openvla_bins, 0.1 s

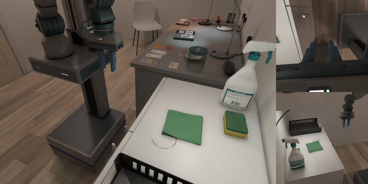R -106 -91 588, 1 80 59, -92 -23 32, 31. Camera 1255, -1 -80 -59

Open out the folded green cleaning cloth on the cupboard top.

145 134 130 128 128 128 72
